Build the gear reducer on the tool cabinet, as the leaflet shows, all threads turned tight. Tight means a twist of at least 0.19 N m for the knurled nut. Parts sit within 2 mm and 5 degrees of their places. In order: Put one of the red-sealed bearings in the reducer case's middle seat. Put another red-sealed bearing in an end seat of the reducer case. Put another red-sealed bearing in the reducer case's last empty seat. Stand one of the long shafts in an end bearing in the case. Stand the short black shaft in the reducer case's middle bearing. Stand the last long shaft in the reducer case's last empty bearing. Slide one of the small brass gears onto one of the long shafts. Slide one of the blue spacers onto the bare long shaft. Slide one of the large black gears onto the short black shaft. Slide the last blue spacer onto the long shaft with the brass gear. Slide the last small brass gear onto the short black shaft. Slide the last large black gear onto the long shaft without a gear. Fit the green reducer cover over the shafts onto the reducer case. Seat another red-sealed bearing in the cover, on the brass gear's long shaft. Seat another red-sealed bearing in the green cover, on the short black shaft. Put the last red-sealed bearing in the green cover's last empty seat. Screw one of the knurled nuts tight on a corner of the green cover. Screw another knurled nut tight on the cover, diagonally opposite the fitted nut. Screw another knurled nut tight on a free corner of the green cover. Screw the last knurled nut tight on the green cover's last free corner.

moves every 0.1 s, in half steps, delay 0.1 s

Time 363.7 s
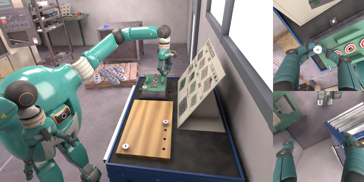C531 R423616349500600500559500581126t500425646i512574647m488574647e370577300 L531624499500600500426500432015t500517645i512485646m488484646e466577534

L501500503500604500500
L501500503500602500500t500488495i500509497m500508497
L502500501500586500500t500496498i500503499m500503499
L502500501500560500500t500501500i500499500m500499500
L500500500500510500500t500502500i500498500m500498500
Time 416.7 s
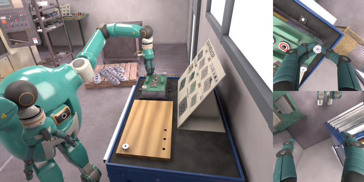C531 R423616349500600500559500581126t500425646i512574647m488574647e370577300 L509625505500600500478500598015t500516645i512483646m488484647e443569543

L501498498500610500500e505514503
L501498498500610500500
L501500498500612500500
L501498498500612500500e505512503
L501498498500610500500
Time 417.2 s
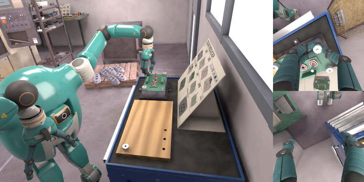C531 R423616349500600500559500581126t500425646i512574647m488574647e370577300 L509625505500600500573500569015t500516645i512483646m488484647e445572543

L500500500500610500500
L500498500501610498500e503510502
L498498499501610498500
L498500499500610500500
L500498500500610500500e503512502
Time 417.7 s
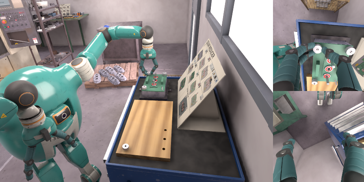C531 R423616349500600500559500581126t500425646i512574647m488574647e369577300 L509625504500600500596500474015t500516645i512484646m488484647e446575544

L500498500500610500500
L497498501500610500500
L497498501500610500500e501510503
L499498502500610500500
L499498502500610500500
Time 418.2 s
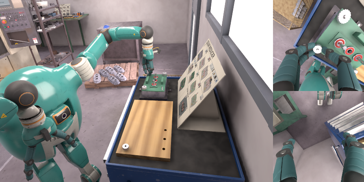C531 R423616349500600500559500581126t500425646i512574647m488574647e370577300 L509625504500600500528500404015t500516645i512484646m488484646e446577544

L499498502501610498500e501510503
L499498502501610498500
L501498503500612500500e501512503
L501498503500612500500
L501498503500610500500
